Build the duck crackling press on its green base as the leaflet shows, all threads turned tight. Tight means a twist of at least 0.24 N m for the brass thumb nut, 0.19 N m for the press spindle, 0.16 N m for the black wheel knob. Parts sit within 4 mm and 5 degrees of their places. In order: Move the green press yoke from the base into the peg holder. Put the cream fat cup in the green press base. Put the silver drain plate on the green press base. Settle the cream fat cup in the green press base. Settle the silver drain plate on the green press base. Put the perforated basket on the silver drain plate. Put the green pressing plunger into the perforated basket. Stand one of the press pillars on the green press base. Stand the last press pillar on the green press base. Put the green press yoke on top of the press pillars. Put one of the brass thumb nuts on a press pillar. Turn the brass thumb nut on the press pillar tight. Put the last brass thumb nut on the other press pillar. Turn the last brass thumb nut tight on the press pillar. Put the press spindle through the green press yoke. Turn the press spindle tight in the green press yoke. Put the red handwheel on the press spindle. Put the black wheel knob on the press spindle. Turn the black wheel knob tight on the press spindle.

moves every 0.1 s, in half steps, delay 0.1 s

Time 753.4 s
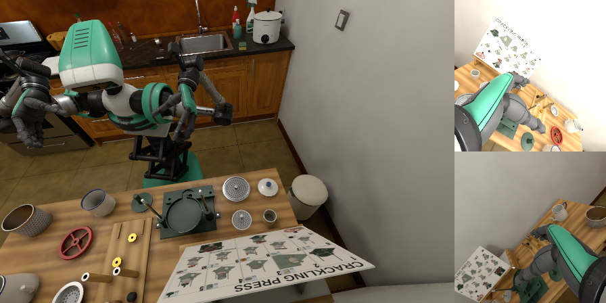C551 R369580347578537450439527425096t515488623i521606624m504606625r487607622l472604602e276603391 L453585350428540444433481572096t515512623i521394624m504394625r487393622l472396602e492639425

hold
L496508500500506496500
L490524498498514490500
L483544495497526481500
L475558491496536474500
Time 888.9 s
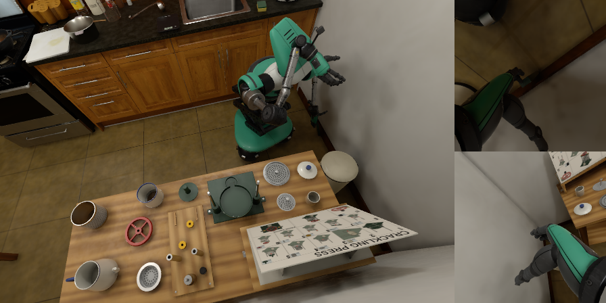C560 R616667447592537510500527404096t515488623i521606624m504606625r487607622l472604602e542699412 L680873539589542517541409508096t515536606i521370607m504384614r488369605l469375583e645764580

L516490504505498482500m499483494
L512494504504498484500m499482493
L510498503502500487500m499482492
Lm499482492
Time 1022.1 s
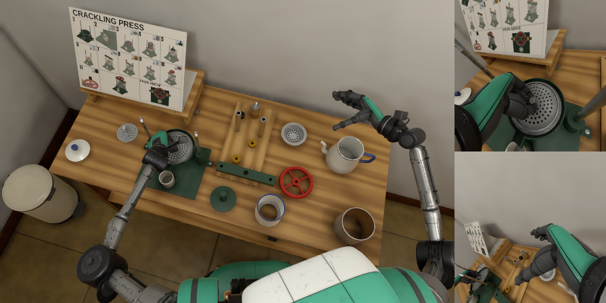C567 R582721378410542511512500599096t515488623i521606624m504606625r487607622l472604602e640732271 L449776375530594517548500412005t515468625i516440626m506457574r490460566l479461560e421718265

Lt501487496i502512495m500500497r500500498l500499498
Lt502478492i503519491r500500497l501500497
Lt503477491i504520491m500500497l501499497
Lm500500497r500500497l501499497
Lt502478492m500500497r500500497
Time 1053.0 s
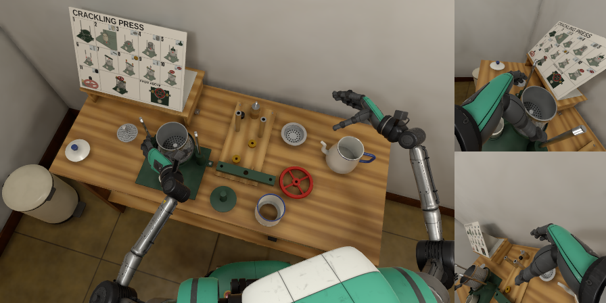C567 R582721379410542511512500599096t515488623i521606624m504606625r487607622l472604602e640732271 L450750363524559577595502469096t515524616i521382616m504382618r487381614l472386595e423734243

L552532408468534524500e460438464
L570542422462540528500e480462494
L586548446458542530500e504504522
L598552466458542532500e528542546
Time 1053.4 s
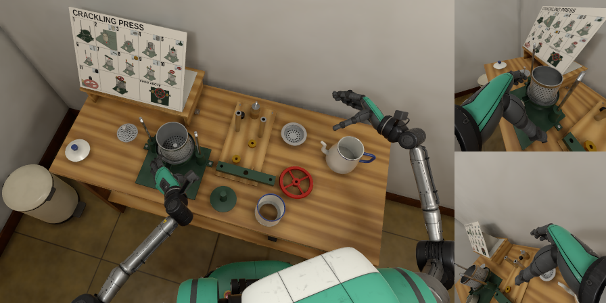C567 R582721378410542511512500599096t515488623i521606624m504606625r487607622l472604602e640731271 L460757344528577557585508448096t515524616i521382616m504382618r487381614l472386595e415723236

L606550474458542532500
L606548470460542530500
L594544470464538526500
L578536474470530522500
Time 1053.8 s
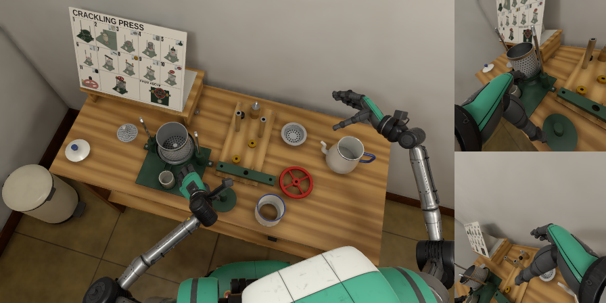C567 R582721379410542511512500599096t515488623i521606624m504606625r487607622l472604602e640731271 L480768336520595524564506423096t515524616i521382616m504382618r487381614l472386595e424733247

L556528480478522516500
L538518488486516512500
L518510494
hold
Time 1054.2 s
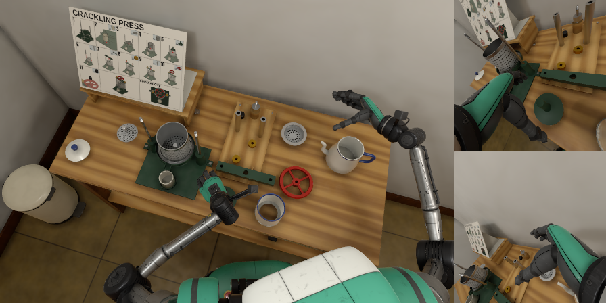C567 R582721379410542511512500599096t515488623i521606624m504606625r487607622l472604602e640731271 L493775330509599505549500413096t515524616i521382616m504382618r487381614l472386595e432740255

hold
hold
Lt500499500i500501501m500501500
Lt500497502i498503503m500517503r500508503l500500499
Lt500493504i496508505m500553492r500542502l501521511
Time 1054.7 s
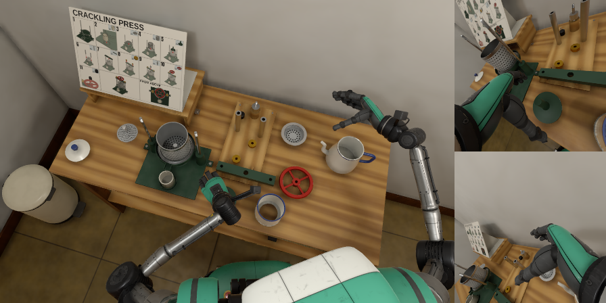C567 R582721378410542511512500599096t515488623i521606624m504606625r487607622l472604602e640731271 L493775330508600505548500412096t515524616i521382616m504382618r487381614l472386595e433740255

Lt500490506i495511506m502567469r502573477l504555506
Lt502491505i496509505m503552456r502564456l507571479
Lt500494503m502523470r502534452l505550456
Lm501505488r502508472l503520462
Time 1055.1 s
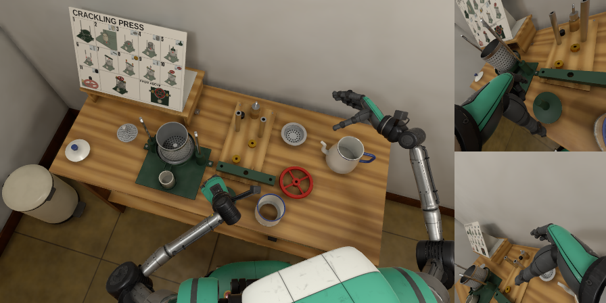C567 R582721378410542511512500599096t515488623i521606624m504606625r487607622l472604602e640732271 L493775330509600505548500412079t516515622i516392623m505451591r489452595l476442601e433740255

Lm500501494r501501490l501502481
hold
Lt500494501i500505501r500500499l501500496
Lt500489501i500511501l500500498
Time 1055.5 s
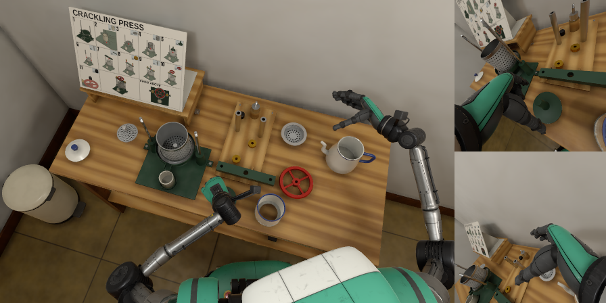C567 R582721378410542511512500599096t515488623i521606624m504606625r487607622l472604602e640732271 L493775330508600505548500412072t515513623i515396624m506456576r490459567l479461562e433740255

Lt500488501i500512501
Lt500487500i500508499
Lt500487500i500508499
Lt500487500i500510500
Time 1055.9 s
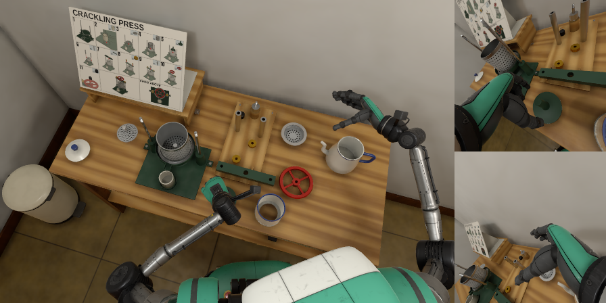C567 R582721378410542511512500599096t515488623i521606624m504606625r487607622l472604602e640732271 L493775330508600505548500412051t515499624i515409626m506456575r490460566l479461560e433740255

Lt500487500i500512500
Lt500496500i500504500
Lt500485498i501515498m500500497r500500498l500499498
Lt500499500i500503500m500500499r500500499l501500500
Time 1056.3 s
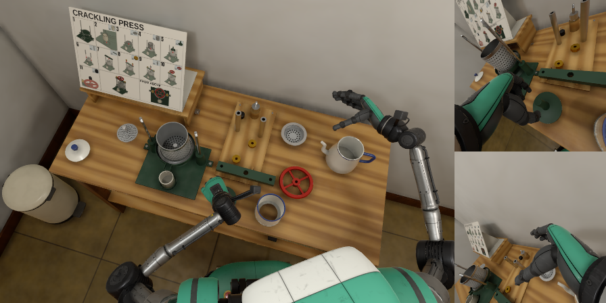C567 R582721378410542511512500599096t515488623i521606624m504606625r487607622l472604602e640732271 L493775330508600505548500412031t515485624i515421625m506456575r490460566l479461560e433740255

Lt500502500
Lt499503501m500500502r500500501l500500501
L500506500m500500501
L500518502498500500500t500499500
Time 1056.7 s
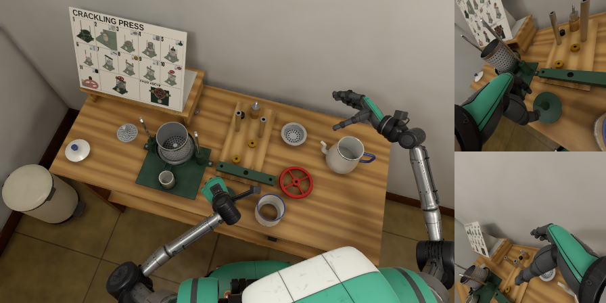C567 R582721378410542511512500599096t515488623i521606624m504606625r487607622l472604602e640732271 L493775330508600505548500412028t515483624i515425625m506456574r490460566l479461560e433740255

L500528504
L500532504
L502530504e498500498
L502522502e498500500
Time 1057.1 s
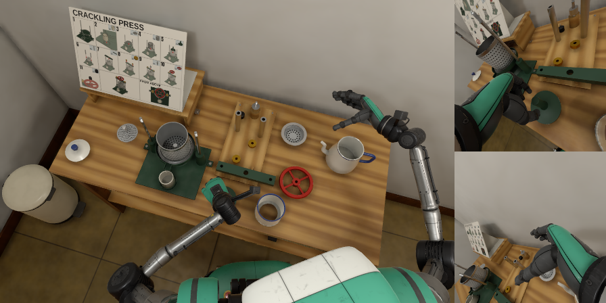C567 R582721378410542511512500599096t515488623i521606624m504606625r487607622l472604602e640732271 L494780331508600504548499412027t515482624i515424625m506456574r490460566l478461560e433741255

L500512500
hold
hold
L500500500
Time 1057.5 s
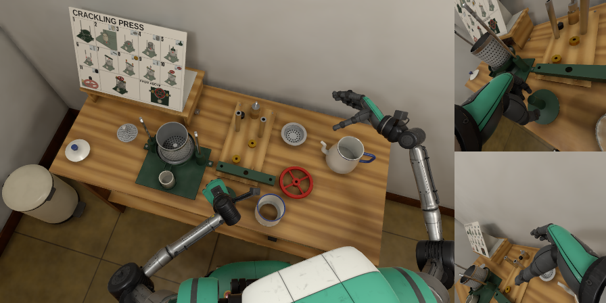C567 R582721378410542511512500599096t515488623i521606624m504606625r487607622l472604602e640732271 L494784331508600504548499412027t515482624i515424625m506456574r490460566l478461560e433741255

hold
Lt500495500i500506500
Lt500489500i500511500
Lt500489500i500512500
Lt500489500i501512500
Lt500490500i500506500
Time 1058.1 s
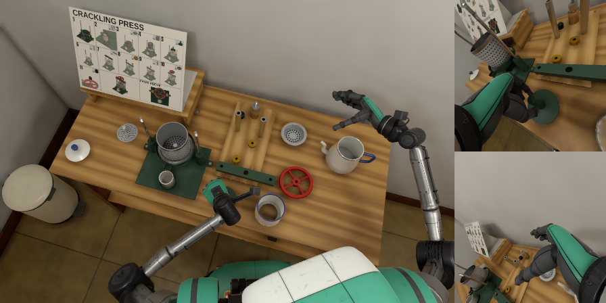C567 R582721378410542511512500599096t515488623i521606624m504606625r487607622l472604602e640732271 L494784331508600504548499412013t515473624i515433626m506456574r490460566l478461560e433741255

Lt500499500i500502500
Lt501490497i502513496m500500499r500500499l501500499
Lt502479492i504524490m500500497r500500497l501500497
Lt504470486i506532484
Li505530485m500500497r500500497l501500497
L500498500t504469486i506531485m500500497r500500497l501500497
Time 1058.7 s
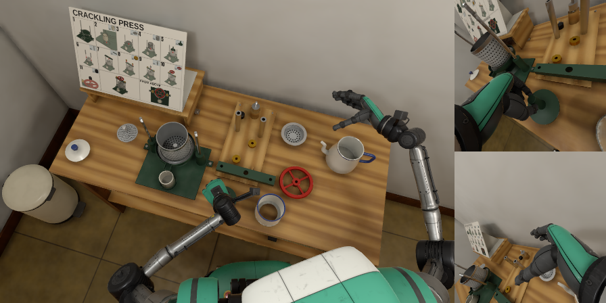C567 R582721379410542511512500599096t515488623i521606624m504606625r487607622l472604602e640732271 L494784331508600504548499412006t515469624i516439625m506456572r490460563l479461557e433741255

Lm500500497
Lm500500497r500500497l500500498
Lm500500497r500500497l500500498
hold
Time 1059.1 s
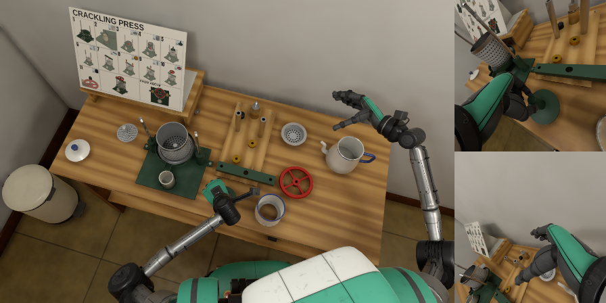C567 R582721379410542511512500599096t515488623i521606624m504606625r487607622l472604602e640732271 L494784331508600504548499412006t515469624i516440625m506456568r490460560l479461554e433741255

Lm500500497r500499498l500499498
hold
L502498502m500500497r499499498
hold
Lm500499498r499499499l500499499
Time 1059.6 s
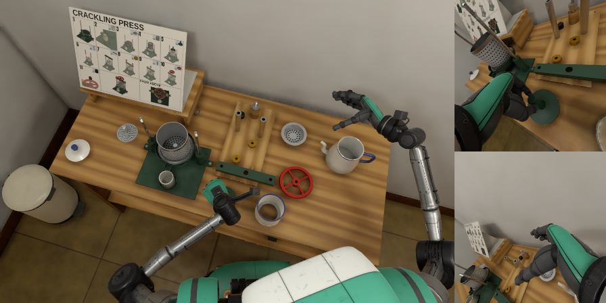C567 R582721378410542511512500599096t515488623i521606624m504606625r487607622l472604602e640732271 L494784331508600504548499412006t515469624i516440625m506456564r490459557l479460552e434741255

hold
hold
L500468500r500498499l500499500
L496436504
L478406516
